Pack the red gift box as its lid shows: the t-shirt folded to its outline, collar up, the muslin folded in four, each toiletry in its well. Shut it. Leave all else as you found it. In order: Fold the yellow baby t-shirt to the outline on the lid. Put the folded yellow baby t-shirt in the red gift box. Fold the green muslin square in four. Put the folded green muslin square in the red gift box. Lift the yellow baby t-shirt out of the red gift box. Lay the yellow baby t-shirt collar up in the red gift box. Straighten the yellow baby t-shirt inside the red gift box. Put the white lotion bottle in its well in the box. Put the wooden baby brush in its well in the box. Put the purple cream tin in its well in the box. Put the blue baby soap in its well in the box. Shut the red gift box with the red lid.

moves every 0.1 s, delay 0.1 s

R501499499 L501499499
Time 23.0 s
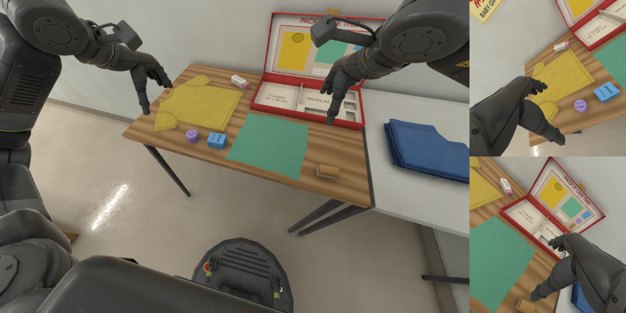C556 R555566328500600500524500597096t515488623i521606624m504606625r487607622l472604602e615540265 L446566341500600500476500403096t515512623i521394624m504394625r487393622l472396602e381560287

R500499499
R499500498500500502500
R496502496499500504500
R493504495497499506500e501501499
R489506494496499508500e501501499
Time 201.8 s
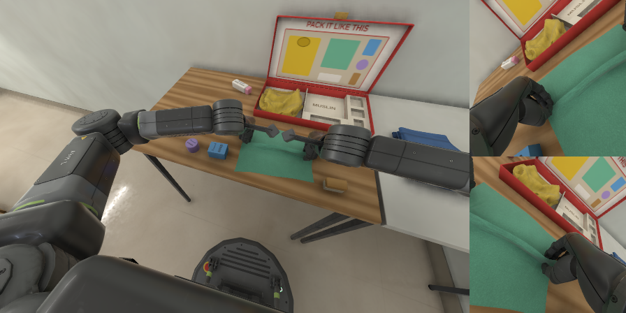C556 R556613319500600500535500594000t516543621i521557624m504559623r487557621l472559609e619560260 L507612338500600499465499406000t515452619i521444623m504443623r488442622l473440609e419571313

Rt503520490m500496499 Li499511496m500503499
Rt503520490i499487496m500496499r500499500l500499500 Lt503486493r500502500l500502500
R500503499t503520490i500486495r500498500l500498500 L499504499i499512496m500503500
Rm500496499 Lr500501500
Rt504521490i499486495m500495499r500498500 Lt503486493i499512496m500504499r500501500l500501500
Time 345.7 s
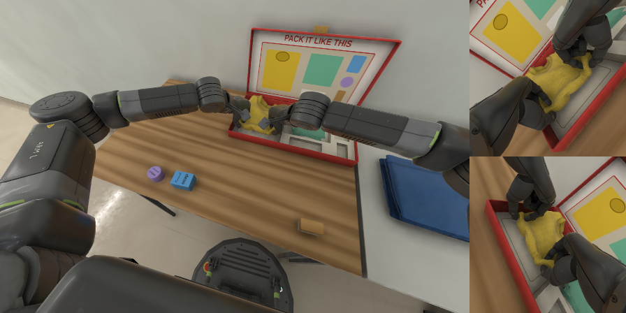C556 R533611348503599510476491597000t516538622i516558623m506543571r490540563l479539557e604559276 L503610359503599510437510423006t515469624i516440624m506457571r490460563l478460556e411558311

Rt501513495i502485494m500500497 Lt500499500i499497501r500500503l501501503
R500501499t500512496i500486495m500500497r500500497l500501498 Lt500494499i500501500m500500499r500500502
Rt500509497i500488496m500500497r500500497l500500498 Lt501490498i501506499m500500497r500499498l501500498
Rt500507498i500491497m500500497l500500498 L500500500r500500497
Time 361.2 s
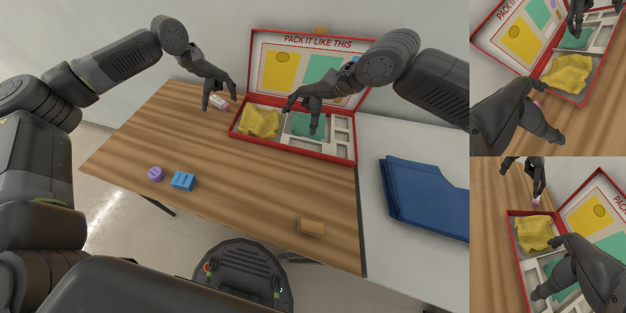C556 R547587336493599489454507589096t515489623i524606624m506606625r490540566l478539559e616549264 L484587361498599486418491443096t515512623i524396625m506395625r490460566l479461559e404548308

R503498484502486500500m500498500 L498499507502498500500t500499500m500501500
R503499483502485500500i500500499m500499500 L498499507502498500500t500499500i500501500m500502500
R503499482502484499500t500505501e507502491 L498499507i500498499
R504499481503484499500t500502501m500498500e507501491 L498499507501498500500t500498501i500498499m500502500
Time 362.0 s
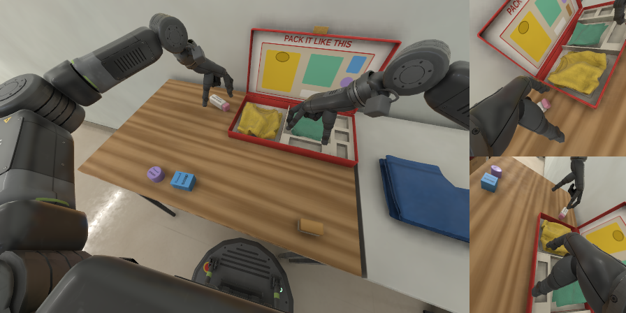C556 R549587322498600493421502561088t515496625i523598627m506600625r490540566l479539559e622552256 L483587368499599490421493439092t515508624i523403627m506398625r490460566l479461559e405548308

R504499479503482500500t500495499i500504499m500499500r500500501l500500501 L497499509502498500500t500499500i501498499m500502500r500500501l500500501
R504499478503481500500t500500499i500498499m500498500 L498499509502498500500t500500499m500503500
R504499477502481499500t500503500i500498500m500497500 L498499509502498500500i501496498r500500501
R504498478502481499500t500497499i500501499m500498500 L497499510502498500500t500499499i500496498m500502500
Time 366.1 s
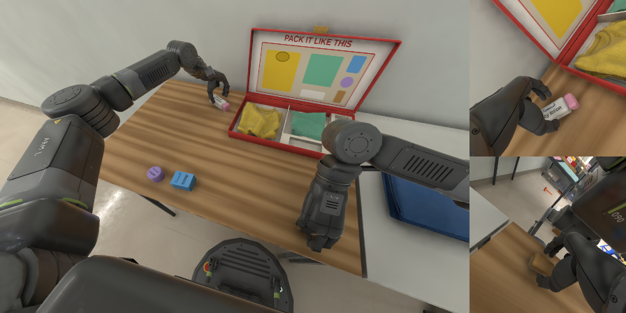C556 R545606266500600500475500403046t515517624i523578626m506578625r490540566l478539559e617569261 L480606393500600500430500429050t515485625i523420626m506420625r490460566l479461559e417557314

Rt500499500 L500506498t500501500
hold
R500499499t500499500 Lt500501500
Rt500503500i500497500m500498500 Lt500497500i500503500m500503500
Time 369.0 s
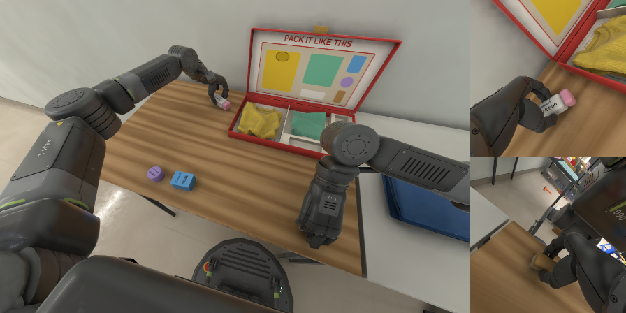C556 R545606266501600500473500404026t515527624i524567625m507568625r490540558l478541553e616569261 L480608393500600500430500429029t516474624i523429625m506429625r490458556l478458551e417558314

R507484509501511500500r499501499l500501499 L500484499
R510487513500513500500e509489490 L500485498
R511489516500514500500e509490490 L500485496501499500500
R512490517500515500500r500502499l500500499e509492489 L500486492501498500500
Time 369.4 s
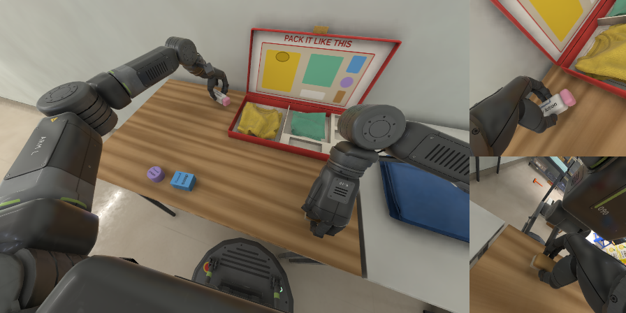C556 R548600270501600500458500409026t515527624i524567625m507568625r490541556l478542551e619565259 L480602393500600500430500429029t516474624i523429625m506429625r490458556l478458551e416555314

R512491517500516500500e509494489 L500487489500497500500
R513490518500517500500 L500485488
R513489518500517500500 L500486487500498500500
R513489519501517500500 L500486487500497500500
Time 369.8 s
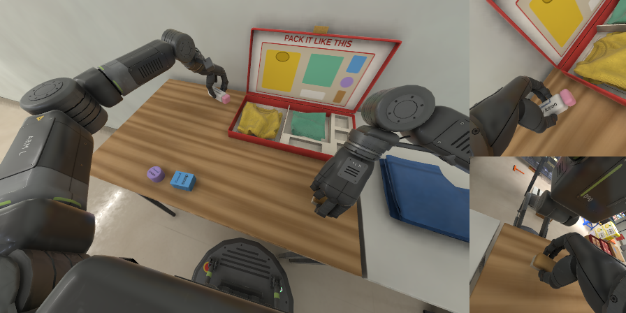C556 R553596278500600500438500422026t515527624i524567625m507568625r490543556l478542551e623562254 L480597389500600501432500427029t516474624i523429625m506429625r490458556l478458551e413552312

R513489519501517500500 L500485487500497500500
R514490520501518500500 L500485486500497500500
R516492521500518500500 L501488486500497500500
R517496522500518500500 L504492484499496500500
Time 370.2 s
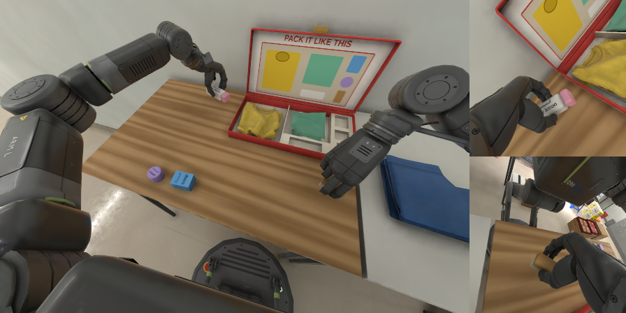C556 R559592287500600500420500440026t515527624i524567625m507568625r490543556l478542551e626560250 L480591384500600501436501424029t516474624i523429625m506429625r490458556l478458551e409550311

R518498522500518500500 L505495483499496500500
R519499522500518500500 L506497482500496500500
R518499522501518500500e504496493 L506497481500496500500
R518499522501518500500e503495494 L506498481500496500500e495495497
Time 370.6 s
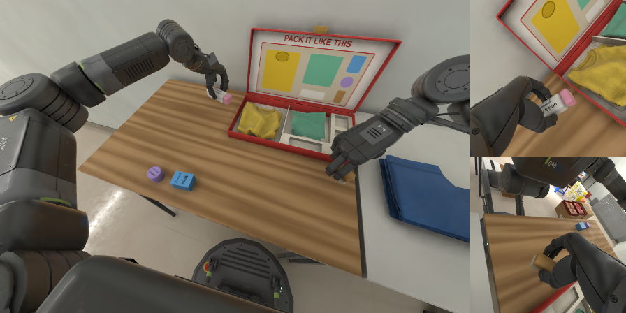C556 R566591296500600500407500462026t515527624i524567625m507568625r490543556l478542551e627559247 L482590377500600501440500420029t516474624i523429625m506429625r490458556l478458551e406548309

R518499522501518500500 L505498482500496500500e497494498
R518499522500518499500 L506497483500496500500
R517500522500518499500 L506498482500495500500
R516499521501517500500 L506497483500496499500
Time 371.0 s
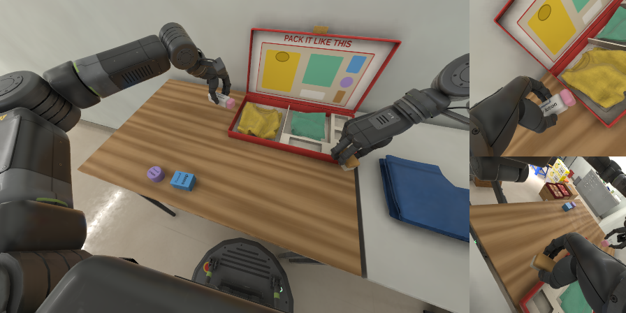C556 R574592306501600500401500487026t515527624i524567625m507568625r490543556l478542551e628558245 L485590370500600500445500416029t516474624i523429625m506429625r490458556l478458551e404547308

R516499520501516500500 L505498483500496500500
R516499520501516500500t502512497 L505498484500496500500
R515499519500515500500 L505498484500496500500
R515499519500515500500 L504498485500497500500
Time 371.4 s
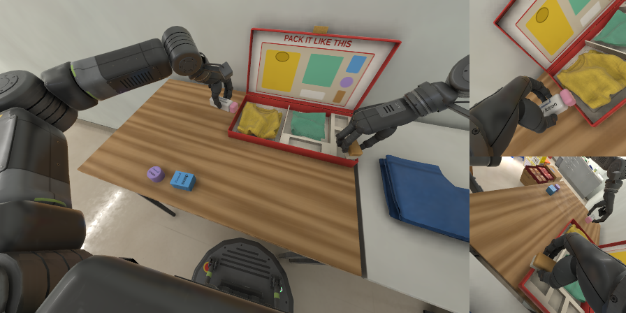C556 R581592314500600500401500511026t515527624i524567625m507568625r490543556l478542551e629558244 L487589364500600501450501413029t516474624i523429625m506429625r490458556l478458551e403546307

R512503518501514500500 L504498486500497500500
R508510518501513499500 L504498487500497500500
R504517515500510500500e498503503 L505498487499497500500
R502521509500506500500 L504498487500497500500
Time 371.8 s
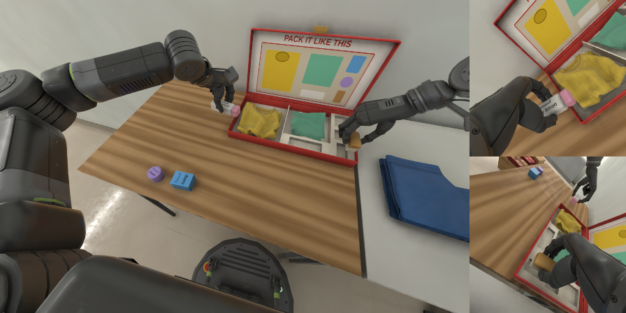C556 R585595322500600500405501530026t516527624i524567625m507568625r490543556l478542551e628559245 L489589358500600501454501411029t516474624i523429625m506429625r490458556l478458551e403546307

R500516503 L502498491500498500500
R499508500 L501499495
Li500504499m499505498r500499500
hold
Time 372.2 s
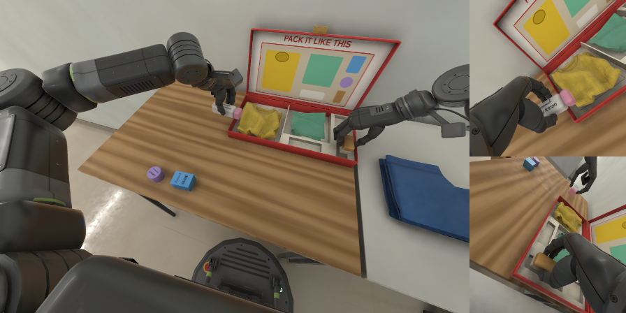C556 R585601324500600500406500533026t516527624i524567625m507568625r490543556l478542551e628561245 L490589356500600501456501410029t516474624i523429625m506429625r490458556l478458551e403545308

L499499499
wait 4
L499499499
hold
hold
R500499499500501500500 L499498499
R499500497500502500500
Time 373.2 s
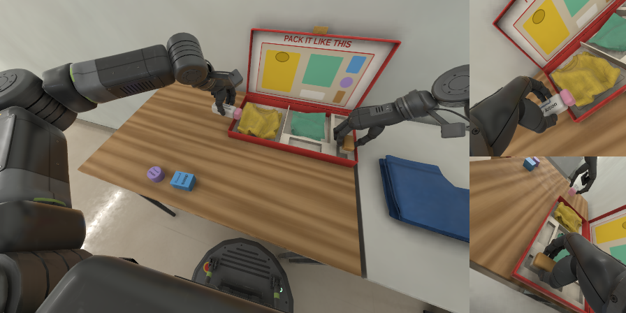C556 R585601324500600500406500533026t516527624i524567625m507568625r490543556l478542551e628561245 L490589355500600500456500410029t516474624i523429625m506429625r490457556l478458551e403545307

R498501495500503500500
R498502495
R499503497
R500503499
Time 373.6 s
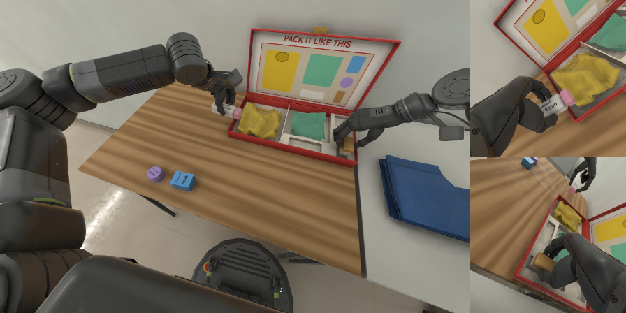C556 R585601323500600500407500536026t516527624i524567625m507568625r490543556l478542551e628561244 L490589355500600500456500410029t516474624i523429625m506429625r490457556l478458551e403545307

R500503499
R499503499
R499504499
R499504499
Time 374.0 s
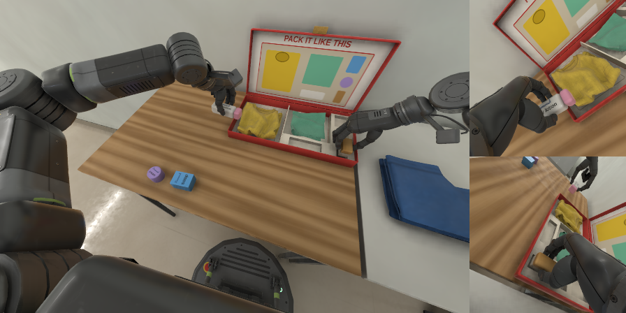C556 R585603323500600500407500536026t516527624i524567625m507568625r490543556l478542551e628562243 L490589355500600500456500410029t516474624i523429625m506429625r490457556l478458551e403545307

R499504499
R499503499
R500504500
R500503500
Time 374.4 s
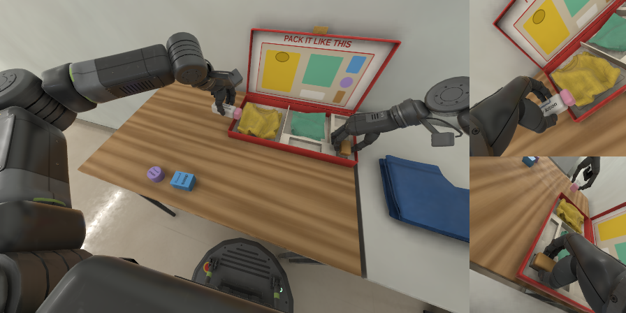C556 R585605323500600500407500536026t516527624i524567625m507568625r490543556l478542551e628562243 L490589355500600500456500410029t516474624i523429625m506429625r490457556l478458551e403545307

hold
R499499499
Lt499490498i500504500
R500499499
hold
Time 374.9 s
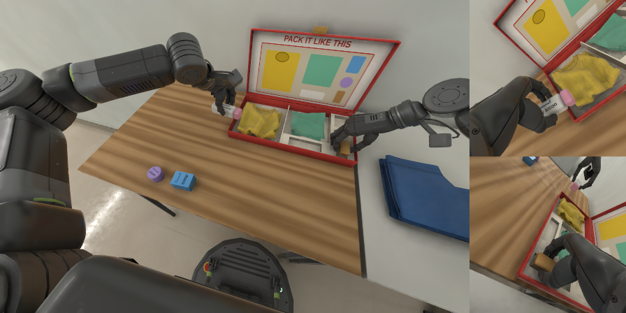C556 R585606323500600500407500536026t516527624i524567625m507568625r490543556l478542551e628563244 L490589355500600500456500410029t516474624i523429625m506429625r490457556l478458551e403545307

hold
hold
R500498499t501508498i499495499m500497499
R499497499t500502500i500498500m500499500
Rt500499500i500501500m500501500
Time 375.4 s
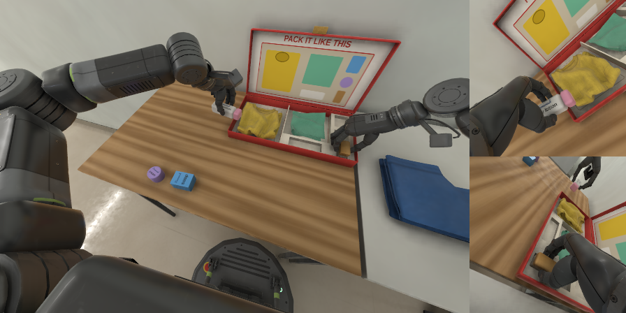C556 R585606323500600500407500536026t516526624i524567626m507568625r490543556l478542551e628563243 L490589355500600500456500410029t515474624i524429625m506429625r490457556l478458551e403545307

R498497499
R499497499i500501500m500501500
R499497500t500499500i500502500m500502500 Lt501491498m500505499
Rt500495500i500506500m500505500r500499501l500500501
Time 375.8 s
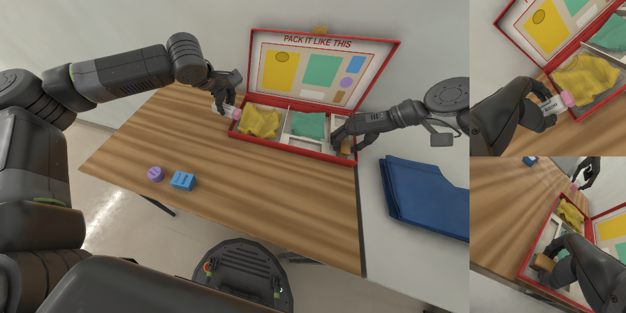C556 R585605323500600500407500536029t516525625i524569626m507569625r490543556l478542551e628562243 L490589355500600500456500410029t515474624i524429625m506429625r490457556l478458551e403545307

Rt500494500i500505500r500498504l501498504
Rt500496500l500499503
Rr500498506l501498505
Rr500500504
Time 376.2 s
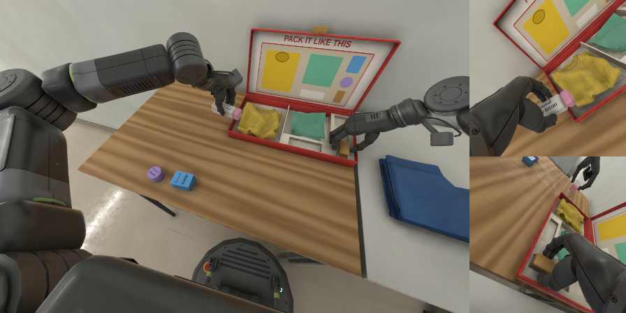C556 R585605323500600500407500536039t515520625i524574626m507574625r490541559l478540554e628562244 L490589355500600500456500410029t515474624i524429625m506429625r490457556l478458551e403545307

R500498499t500499500i500501500m500501500r500500503
R500496499r500500502l500500502
R500493499t500498500i500502500m500502500r500500502
R500489498r500500502l500500502
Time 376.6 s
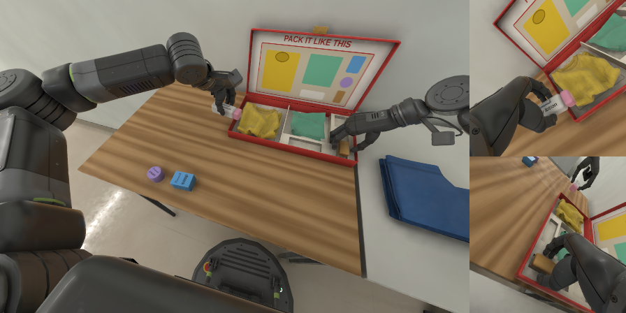C556 R585604323500600500407500536041t515519625i524575626m507575625r490541564l478539557e628562244 L490589355500600500456500410029t515474624i524429625m506429625r490457556l478458551e403545307

R500485498t500498500i500502500m500502500r500500502
R500481499t500498500
R499479499l501500501
R499485499 Lt502490498i500505499
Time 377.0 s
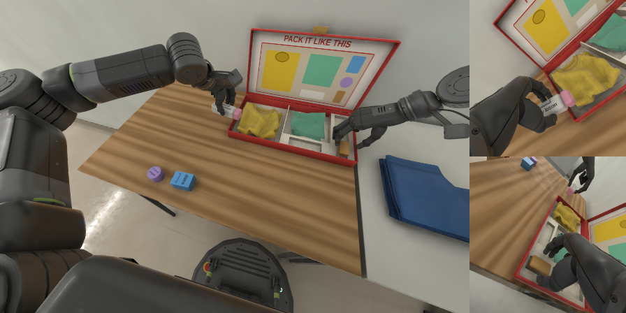C556 R585598323500600500407500536045t515517625i524577626m507577625r490541566l478539559e628561244 L490589355500600500456500410029t515474624i524429625m506429625r490457556l478458551e403545307

hold
hold
hold
R502497499i500501500m500501500 L509499496
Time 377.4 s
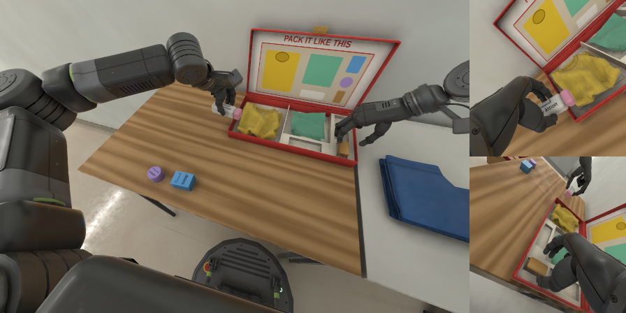C556 R585596323500600500407500536045t515517625i524577626m507577625r490541566l479539560e628559244 L490589355500600500456500410029t516474624i524429625m506429625r490457556l478458551e403545307

R505494498t500499500 L518499492500499500500
R508491497i500501500 L526500490500498500500
R509491496t500498500i500502500m500501500 L528500489
R509491497 L529500489500498500500
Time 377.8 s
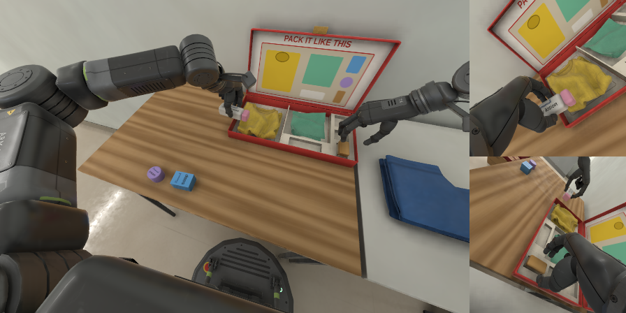C556 R587594322500600500407500536047t515516625i524578626m507578625r490541566l479539560e629559243 L497589353500600500458500409029t516474624i524429625m506429625r490457556l478458551e408545310

R509490497m500502500 L531500488
R510489497t500499500 L532500488500498500500e531495511
R510489496t500498500i500501500 L533500488500498500500e533495510
R511489496 L535499487500498500500e535496509
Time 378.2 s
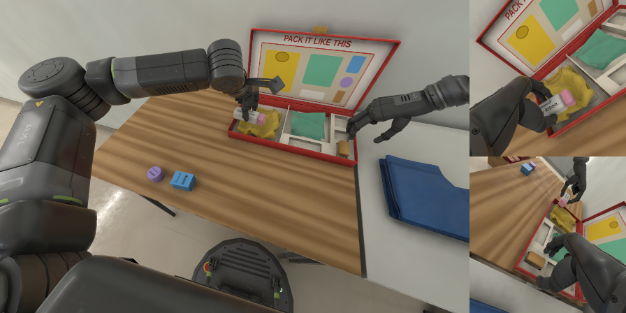C556 R592590321500600500407500536050t515514625i524579626m507580625r490541566l479539560e629557242 L512590348500600500461500408029t516474624i524429625m506429625r490457556l478458551e423544316

R511490496i500502500m500502500 L535501486500498500500e536499508
R512492495t500499500 L536501486500498500500e538499507
R512494493t500499500i500502500 L536501487500498500500e538499505
R513495493500499500500 L535500487500498499500e538500503
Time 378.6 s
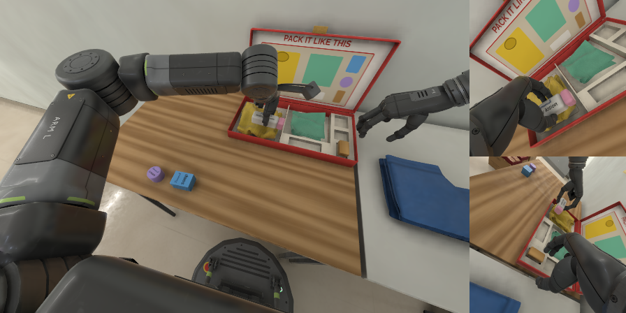C556 R597587319500600500407500536053t515513625i524581626m507581625r490541566l479539560e630556241 L525591343499600500463500407029t516474624i524429625m506429625r490457556l478458551e434543318

R513495492t500498500i500502500m499501500 L534501486e537500501
R512496493 L533503486501499500500
R511496493500499499500t500498500m500502500 L533504486501499500500
R511496493 L532505486
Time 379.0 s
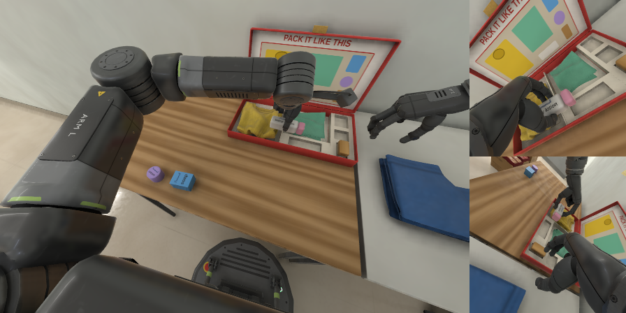C556 R602585317500600500406500535056t515511625i524583626m506582625r490541566l479539560e631556238 L540592338500600500465500406029t516474624i524429625m506429625r490457556l478458551e449543319

R511496494500499500500t500499500i500501500 L529505487500499499500
R511496494t500499500m500501500 L527506488
R509497494500499500500t500499500i500501500 L524507489e527503494
R508497494 L518513492e522505495
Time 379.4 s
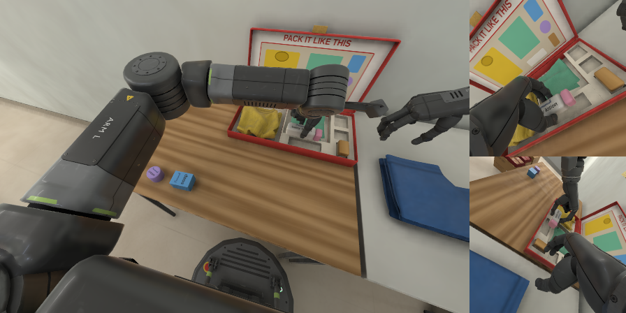C556 R607585314500600500406500533059t515510625i524584626m507584625r490541566l479539560e631555236 L552595333500600500466500406029t516474624i524429625m506429625r490457556l478458551e462545317

R508497495 L511516495e515508496
R505497497 L504513498500500500500
hold
R498499499
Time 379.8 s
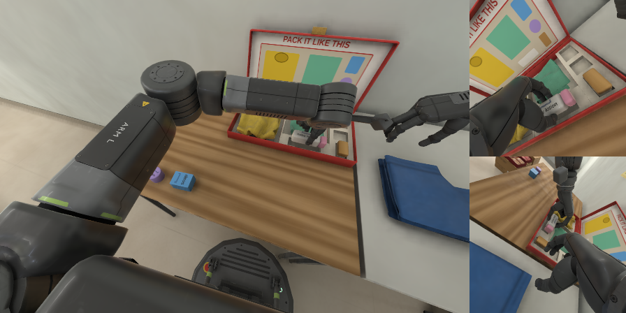C556 R610584313500600500406500533059t515510625i524584626m506584625r490541566l479539560e632555235 L557601331500600500466500406029t516474624i524429625m506429625r490457556l478458551e468548316

hold
L499498499
hold
Lt500491498i499505499
R498498499
hold
R498498500
hold
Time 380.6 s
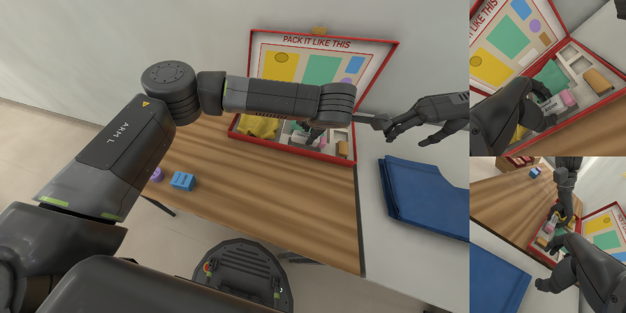C556 R610584313500600500406500533059t515510625i524584626m506584625r490541566l479539560e632555235 L557601331500600500466500406029t516474624i524429625m506429625r490457556l478458551e468548316

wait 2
L498499499
L496500498500499500500
L494501498
L495502498
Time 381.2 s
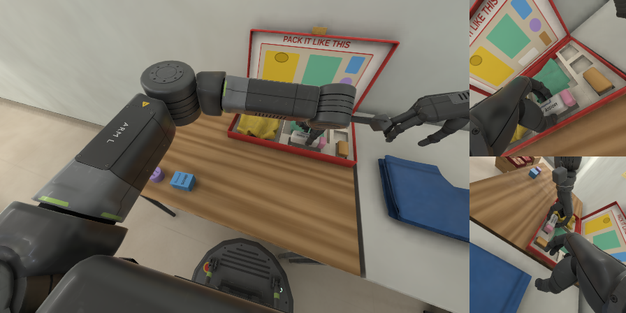C556 R610584313500600500406500533059t515510625i524584626m506584625r490541566l479539560e632555235 L556601331500600500467500406029t516474624i524429625m506429625r490457556l478458551e468548316

L497502499
L499502499
L499502500
L499503499
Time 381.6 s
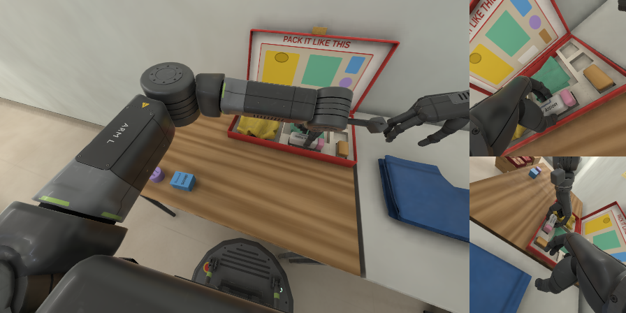C556 R610584313500600500406500533059t515510625i524584626m506584625r490541566l479539560e632555235 L555603331500600500467500406029t516474624i524429625m506429625r490457556l478458551e468549316

L499503499
L499504499
L499503499
L499503499
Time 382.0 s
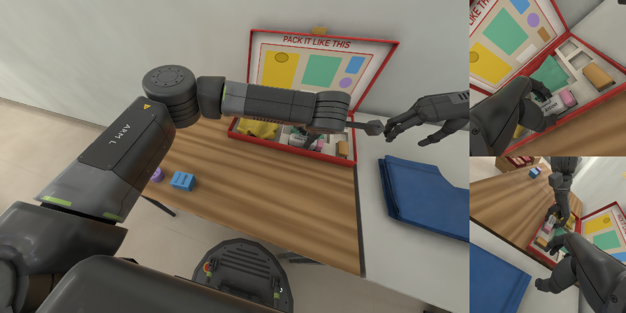C556 R610584313500600500406500533059t515510625i524584626m506584625r490541566l479539560e632555235 L555605331500600500467500406029t516474624i524429625m506429625r490457556l478458551e468550316

L499504499
L499498499
hold
hold
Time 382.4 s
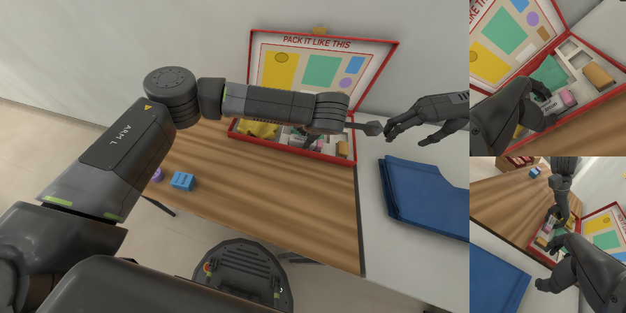C556 R610584313500600500406500533059t515510625i524584626m506584625r490541566l479539560e632555235 L556605331500600500467500406029t516473624i524429625m506429625r490457556l478458551e468551316

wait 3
Lt500495499i500503499m500503499
L499497499t500499500i500501500m500501500
L499497500t500501500i500499500m500499500
L499497500
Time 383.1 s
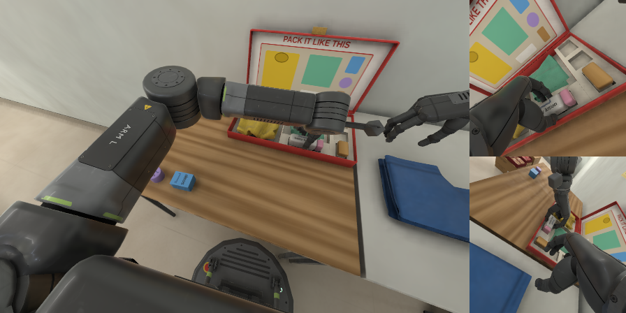C556 R610584313500600500406500533059t515510625i524584626m506584625r490541566l479539560e632555235 L556605331500600500467500406030t516474624i524429625m506429625r490457556l478458551e468550316

L499497500t500501500i500499500m500499500
L499496500t500499500
L499494500t500504500i500495500m500496500
L499492500t500504500i500498500m500498500r500501502l500501501
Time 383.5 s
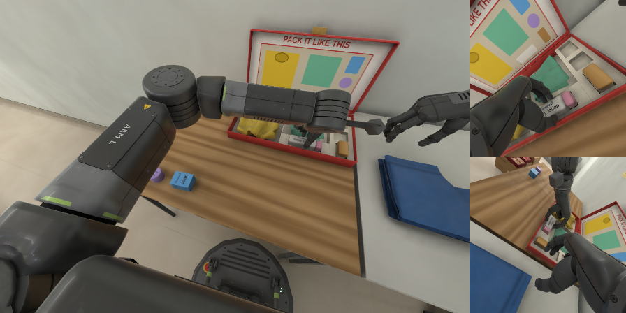C556 R610584313500600500406500533059t515510625i524584626m506584625r490541566l479539560e632555235 L556604331500600500467500406033t516476624i524427626m506427625r490457556l478458551e468550316

L498489499t500508500i500495500m500494500l501502503
L498485498t500504500i500500499m500499500r500502506l501502503
L498481498t500506500i500496500m500496500r500500504l501501505
L499480499r500501503l500501504
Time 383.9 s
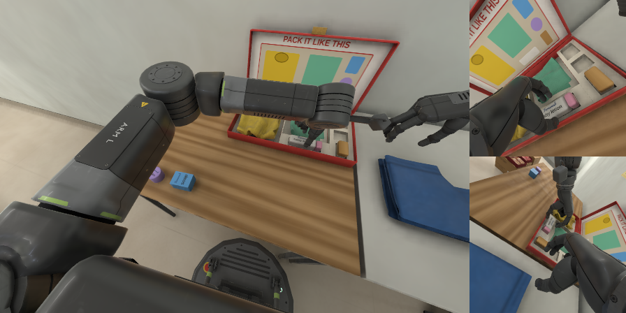C556 R610584313500600500406500533059t515510625i524584626m506584625r490541566l479539560e632555235 L555600331500600500467500406044t516482624i524423625m506422625r490459559l479460554e467548316

L499486499r500500502l500500504
Lr500500502l500500502
Lr500500502l500500502
Lr500500502
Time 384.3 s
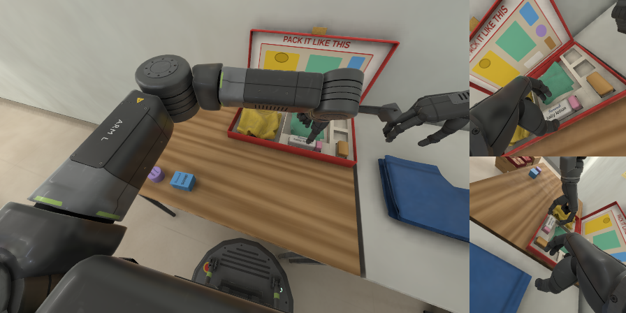C556 R610584313500600500406500533059t515510625i524584626m506584625r490541566l479539560e632555235 L555595331500600500467500406050t515485624i524420626m506420625r490459563l478461558e467546316

Lr500500502
L493497499500502500500t500502500i500499500m500499500r500500502
L484493499501507501500l501500500
L476489500501510502500i500498500m500498500e474491505
L472487500501512503500
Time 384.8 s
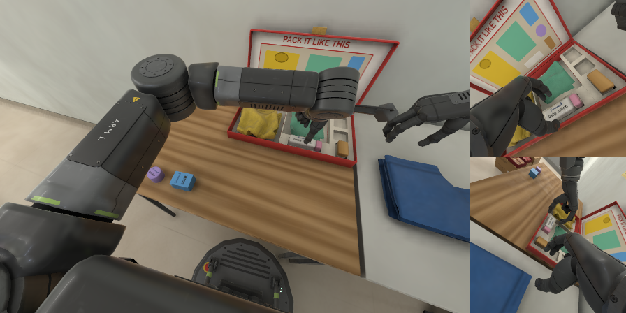C556 R610584313500600500406500533059t515510625i524584626m506584625r490541566l479539560e631555235 L553594331499600501463500407052t515487624i524420626m506420625r490459566l478461560e464545317

L470486500501513503500t500502500i500498500m500498500
L469486499502514503500
L466488499502514503500t500502500i500498500
L465491497502515502500i500499500m500499500
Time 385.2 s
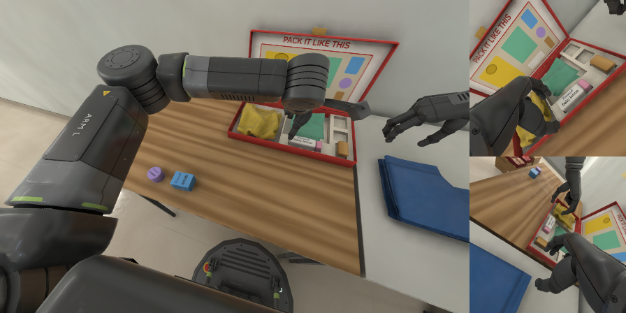C556 R610585313500600500406500533059t515510625i524584626m506584625r490541566l479539560e632555235 L541589331495600503447500415055t515488624i524418626m506418625r490459566l479461560e451542319

L463495496502516502500t500502500i500499500m500499500e456498498
L461497495503516502500t500501500
L460497494503516502500t500501500i500499500m500499500
L459497494503517502500m500499500
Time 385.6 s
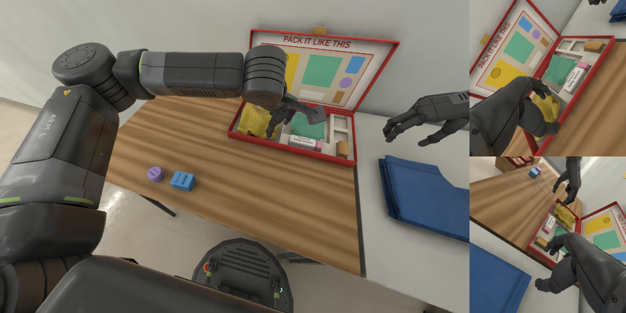C556 R610584313500600500406500533059t515510625i524584626m506584625r490541566l479539560e632555235 L525586330494599509427502431058t515490624i524417626m506417625r490459566l479461560e428541317

L458498494502518502500t500501500i500499500m500498500
L458498494502518502500i500499500m500499500
L458497494503518501500t500502500i500498500m500499500e452503478
L457497494503518502500i500499500
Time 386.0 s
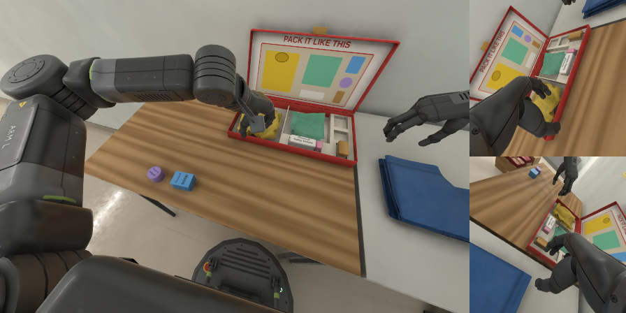C556 R610584313500600500406500533059t515510625i524584626m506584625r490541566l479539560e632555235 L510586328494599514414502449060t515491624i524416626m506415625r490459566l479461560e413543312

L456497494503518502500i500499500m500499500
L456498494503519502500
L455498495503519502500t500501500i500499500m500498500
L455498494503519502500m500499500
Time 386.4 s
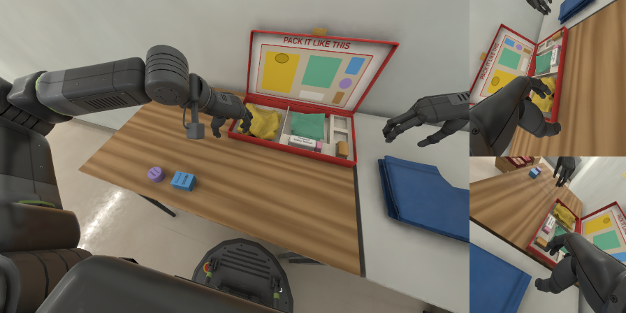C556 R610585314500600500406500533059t515510625i524584626m506584625r490541566l479539560e632555235 L493585326496598520404502473062t515492624i524415626m506415625r490459566l479461560e394545301

L458499492504519501500t500501500i500499500m500499500
L461502489504519500500
L463504486504519500500t500501500i500499500m500499500
L465505486504518500500
